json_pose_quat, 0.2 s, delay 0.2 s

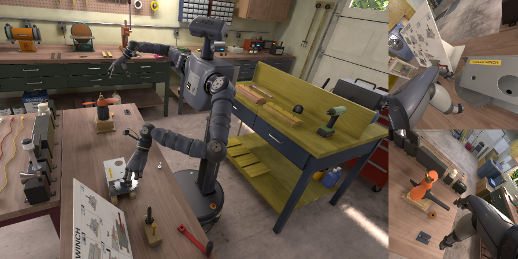R 446 -440 293, -1 0 -100, 100 -1 -1, 96, tips 15 -12 123, 21 106 124, 4 106 125, -13 107 122, -28 104 102. L 539 316 93, 0 0 -100, -70 -71 0, 69, tips 15 -5 124, 23 -88 126, 6 -89 125, -10 -40 66, -22 -39 60. Base. Camera 678 1021 821, -43 -73 -54, -89 45 11
{"right": {"position": [0.446, -0.440, 0.293], "rotation": [0.002, -0.712, -0.702, 0.002], "gripper": 0.096, "thumb": [0.015, -0.012, 0.123], "index": [0.021, 0.106, 0.124], "middle": [0.004, 0.106, 0.125], "ring": [-0.013, 0.107, 0.122], "little": [-0.028, 0.104, 0.102]}, "left": {"position": [0.539, 0.316, 0.093], "rotation": [0.000, -0.925, 0.381, -0.001], "gripper": 0.069, "thumb": [0.015, -0.005, 0.124], "index": [0.023, -0.088, 0.126], "middle": [0.006, -0.089, 0.125], "ring": [-0.010, -0.040, 0.066], "little": [-0.022, -0.039, 0.060]}, "base": [0.000, 0.000, 0.000]}

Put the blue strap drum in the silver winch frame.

{"left": {"position": [0.549, 0.307, 0.094], "index": [0.023, -0.089, 0.126], "middle": [0.006, -0.088, 0.125], "little": [-0.021, -0.039, 0.060]}}
